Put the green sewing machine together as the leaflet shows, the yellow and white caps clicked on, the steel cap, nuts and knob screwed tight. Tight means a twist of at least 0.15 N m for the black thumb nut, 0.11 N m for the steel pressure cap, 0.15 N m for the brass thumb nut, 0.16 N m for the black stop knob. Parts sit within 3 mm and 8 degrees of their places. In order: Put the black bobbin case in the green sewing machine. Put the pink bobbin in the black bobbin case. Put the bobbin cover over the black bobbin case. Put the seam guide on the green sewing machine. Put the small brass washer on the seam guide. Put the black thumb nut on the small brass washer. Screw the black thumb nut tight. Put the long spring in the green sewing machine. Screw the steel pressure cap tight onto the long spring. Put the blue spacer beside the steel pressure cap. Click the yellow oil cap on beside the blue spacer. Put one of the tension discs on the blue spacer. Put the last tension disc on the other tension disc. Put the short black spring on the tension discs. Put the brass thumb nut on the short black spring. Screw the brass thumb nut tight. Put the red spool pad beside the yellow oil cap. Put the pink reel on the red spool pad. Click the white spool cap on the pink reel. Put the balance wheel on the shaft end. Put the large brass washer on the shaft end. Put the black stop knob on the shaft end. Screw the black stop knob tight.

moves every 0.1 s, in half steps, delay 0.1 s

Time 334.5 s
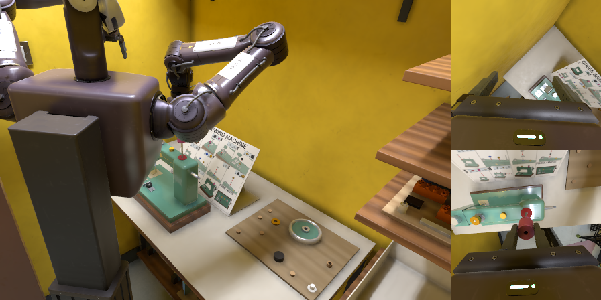C529 R466621491500600500569500427030e531533457 L385571564505592539599499489110e343519474

hold
R501502498
R501508498499500497500
R501510498
R499514497
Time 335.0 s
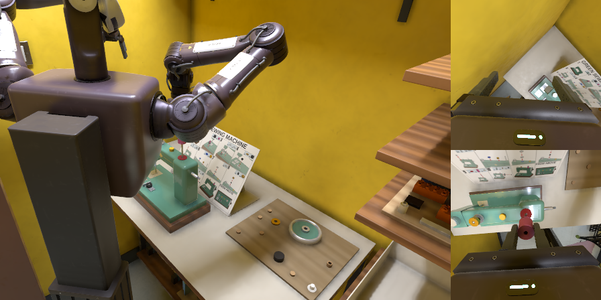C529 R467623491501600500569499427030e530534459 L385571564505592539599499489110e343519474

R499524497
R499532497
R501540498
R501546498
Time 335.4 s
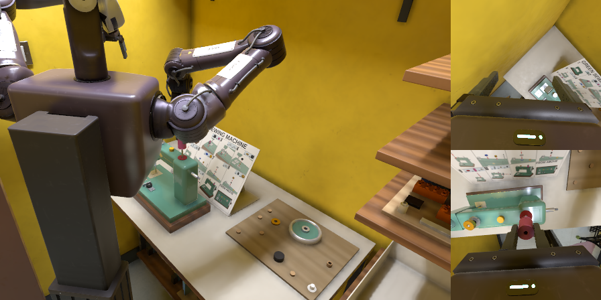C529 R467629491501600500569499427030e530535461 L385571564505592539599499489110e343519474

R499544497
R499536497
R499520497502500501500
hold
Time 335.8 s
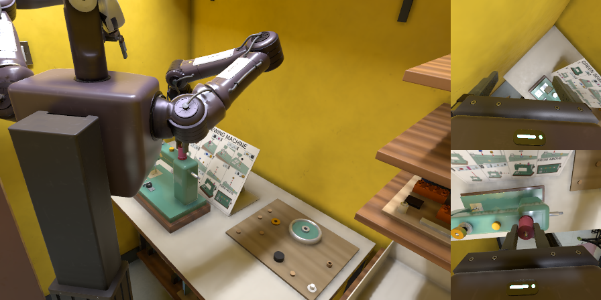C529 R467638491501600500569500427030e530540465 L385571564505592538599499489110e343519474

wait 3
R499498497500500500510
R499498497500500500508
hold
hold
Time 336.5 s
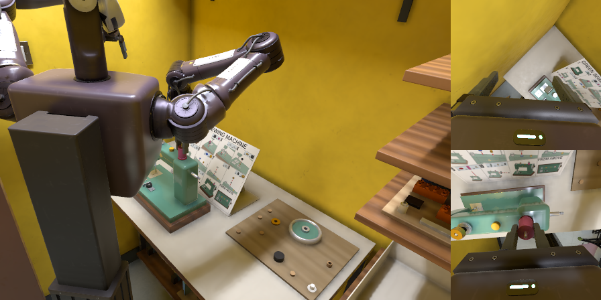C529 R467638491500600500569500427030e530540465 L385571564505592539599499489110e343519474

hold
hold
R501492498
R501478498
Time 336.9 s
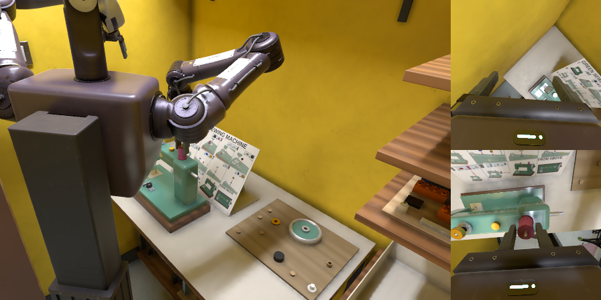C529 R467638491500600500569500427038e530540465 L385571564505592539599499489110e343519474

R499460497e496478483
R498442496
R508440503
R526454512500504500500
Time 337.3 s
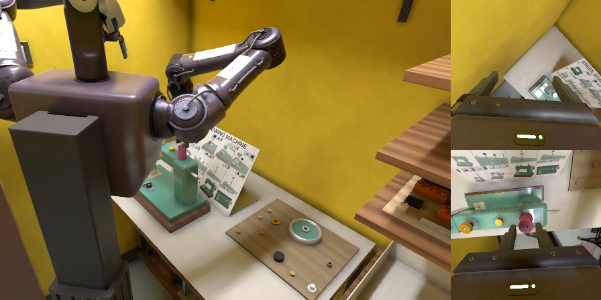C529 R467628491500600500569500427038e531535459 L385571564505592539599499489110e343519474

R549478524500510500500
R574502533500516500500
R585528526498524499500
R582554509500530500500
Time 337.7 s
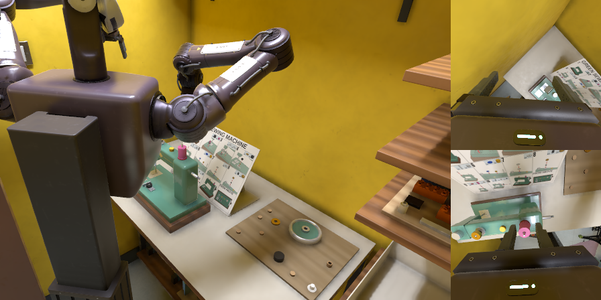C529 R477624497500600500563500423038e536537454 L385571564505592539599499489110e343519474

R569574489501534498500e536542478
R553584472501534498500
R543588463501534498500
R536590459500534500500
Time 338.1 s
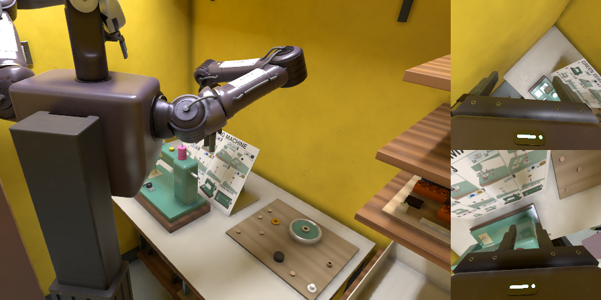C529 R494642495500600500540500408038e546550447 L385571564505592539599500489110e343519474

R535586453500534500500e534568469
R539580447501534498500e539584449
R546572439501534498500e537584427
R552562434500534500500e529574407
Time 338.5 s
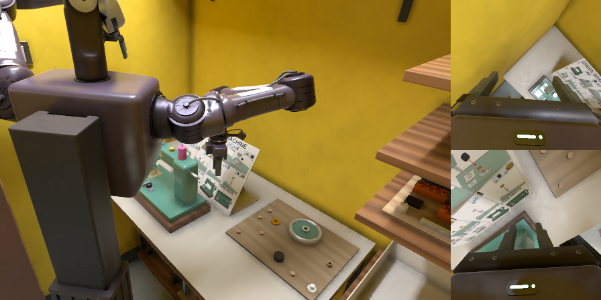C529 R501659486500600500517500402038e552563441 L385571564505592538599499489110e343519474

R557554430500534500500
R559546426500534500500
R562538426500532500500e494524382 Le506498506
R566532423501532498500e484506383
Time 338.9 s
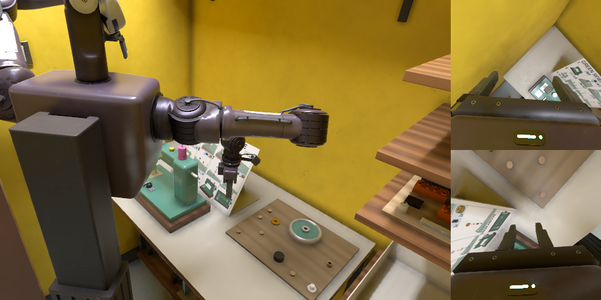C529 R515673469499600500488500401038e555578410 L386571564505592539599500489110e343519474

R572526420501532498500e472496385
R569520421500530500500e465496392
R568518420500530500500e458494402
R568516423500530500500e456494413
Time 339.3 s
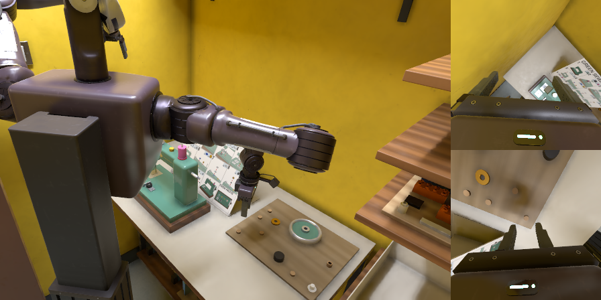C529 R529678454500600500468500405038e550578390 L386571564505592539599500489110e343519474

R568516423500528500500e455494426
R567516422500528500500e457492437
R567516422498530499500e466478457
R569514421499530497500e478466474 Le502500501
